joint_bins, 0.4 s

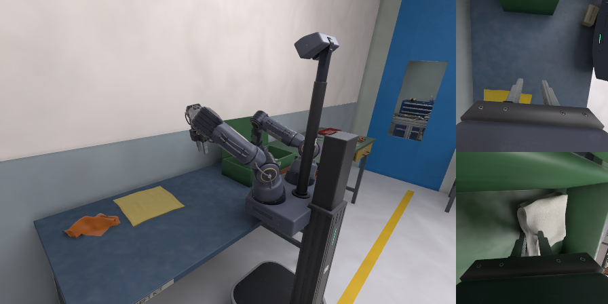R joints -18 76 -61 85 2 27 -6, 521 -450 843, 1 -61 -79, 1 -79 61, 24. L joints 54 35 75 95 -39 79 -63, 451 235 1092, 0 -26 -96, -100 1 0, 38. Torso joints 570. Base. Camera -501 1013 1523, 66 -67 -33, -70 -71 6

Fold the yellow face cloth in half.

127 115 140 131 130 134 121 56 128 128 128 128 128 128 128 89 128 128 128 128
